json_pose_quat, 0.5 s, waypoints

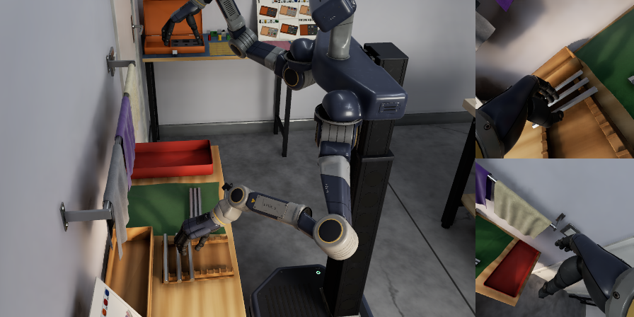R 484 -341 492, 0 0 -100, 100 0 0, 96, tips 15 -12 123, 21 106 124, 4 106 125, -13 107 122, -28 104 102. L 493 232 56, 21 0 -98, -98 -2 -21, 26, tips 15 -26 125, 21 -68 126, 4 -68 125, -13 -68 121, -28 -69 110. Base. Camera 492 1304 1057, -11 -83 -54, -99 12 1
{"right": {"position": [0.484, -0.341, 0.492], "rotation": [0.001, -0.707, -0.707, 0.001], "gripper": 0.096, "thumb": [0.015, -0.012, 0.123], "index": [0.021, 0.106, 0.124], "middle": [0.004, 0.106, 0.125], "ring": [-0.013, 0.107, 0.122], "little": [-0.028, 0.104, 0.102]}, "left": {"position": [0.493, 0.232, 0.056], "rotation": [0.074, -0.710, 0.696, -0.074], "gripper": 0.026, "thumb": [0.015, -0.026, 0.125], "index": [0.021, -0.068, 0.126], "middle": [0.004, -0.068, 0.125], "ring": [-0.013, -0.068, 0.121], "little": [-0.028, -0.069, 0.110]}, "base": [0.000, 0.000, 0.000]}

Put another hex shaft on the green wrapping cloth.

{"right": {"rotation": [0.000, -0.707, -0.707, 0.001]}, "left": {"position": [0.493, 0.235, 0.033], "gripper": 0.027}}
